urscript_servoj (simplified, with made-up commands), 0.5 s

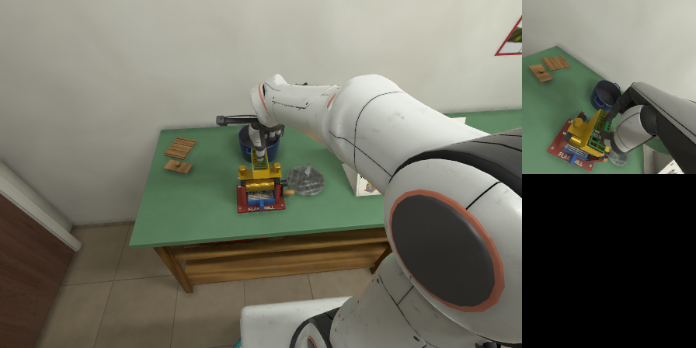R joints -12 -3 120 -25 33 18, 588 104 237, -1 1 -100, 100 -4 -1, 11, tips 21 44 176, 22 88 178, 9 64 89, -14 61 79, -31 59 72. Torso joints 502. Base. Head -5 48. Camera 20 150 767, 67 -6 -74, -9 -100 0
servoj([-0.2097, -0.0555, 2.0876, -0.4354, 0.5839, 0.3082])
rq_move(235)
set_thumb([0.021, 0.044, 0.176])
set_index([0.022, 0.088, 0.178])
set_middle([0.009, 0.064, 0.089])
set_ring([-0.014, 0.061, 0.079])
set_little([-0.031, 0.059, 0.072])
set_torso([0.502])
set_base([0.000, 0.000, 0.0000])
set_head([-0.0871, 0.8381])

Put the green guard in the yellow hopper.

servoj([-0.2095, -0.0527, 2.1057, -0.4507, 0.5541, 0.3265])
rq_move(255)
set_thumb([0.023, 0.054, 0.173])
set_index([0.023, 0.078, 0.175])
set_ring([-0.015, 0.061, 0.079])
set_little([-0.030, 0.059, 0.073])
